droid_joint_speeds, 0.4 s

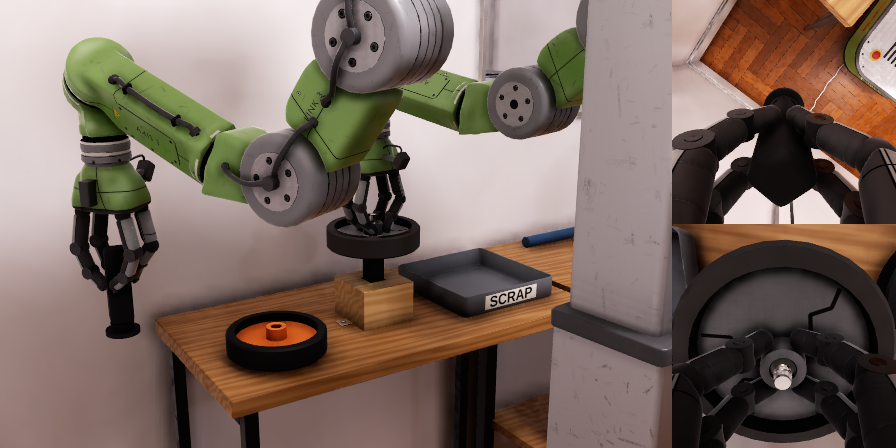R joints -8 10 29 62 137 124 54, 546 -134 899, 0 0 -100, 0 100 0, 11, tips 19 -15 147, 18 12 147, -18 12 147, -18 -12 147. L joints 21 4 19 90 119 149 131, 461 344 934, 0 0 -100, -84 -54 0, 2, tips 19 9 146, 18 -10 146, -18 -10 146, -18 9 145. Torso joints 823. Base. Camera -495 673 1274, 79 -55 -27, -58 -82 -2

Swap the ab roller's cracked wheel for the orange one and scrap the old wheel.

[0.00, -0.03, 0.10, 0.03, -0.09, 0.14, -0.09, 1.00, 0.000, 0.000, 0.000, 0.000, -0.009, 0.000, 0.000, -0.010, 0.000, 0.000, 0.010, 0.000, 0.00, 0.00, 0.00, 0.00, 0.00, 0.00, 0.00, 1.00, 0.000, 0.000, 0.000, 0.000, 0.000, 0.000, 0.002, 0.000, 0.000, 0.000, 0.000, 0.000, 0.000, 0.000, 0.000, 0.000]
